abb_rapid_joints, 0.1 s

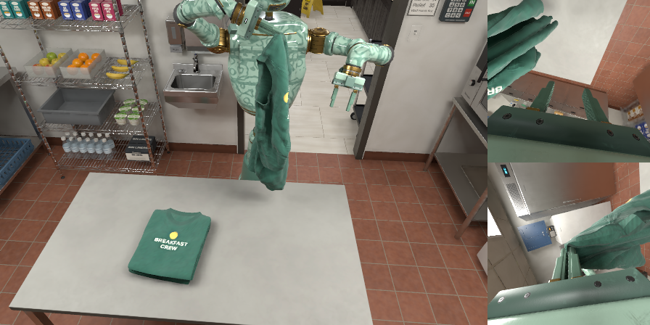R joints 133 25 -107 66 -28 63 27, 507 -2 867, 19 91 -36, -7 -36 -93, 2. L joints 90 58 -68 105 118 -100 68, 498 264 578, 42 -24 -88, 20 97 -17, 54. Torso joints 604. Base. Camera 1648 -96 1297, -75 -1 -66, -1 100 0
T_ROB_R: MoveAbsJ [133.0,24.8,-106.8,65.6,-28.0,62.9,26.5], vmax, fine, tool0;
T_ROB_R: g_MoveTo 2.5;
T_ROB_L: MoveAbsJ [90.1,58.4,-68.2,105.3,118.1,-100.2,68.4], vmax, fine, tool0;
T_ROB_L: g_MoveTo 54.1;
Set_torso [603.9];
Set_base [0.0,0.0,0.0];

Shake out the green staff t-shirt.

T_ROB_R: MoveAbsJ [133.0,24.9,-106.8,65.7,-28.0,62.8,26.6], vmax, fine, tool0;
T_ROB_R: g_MoveTo 0.0;
T_ROB_L: MoveAbsJ [84.0,61.4,-65.9,109.2,114.5,-94.1,57.1], vmax, fine, tool0;
Set_base [-0.1,-0.1,0.0];
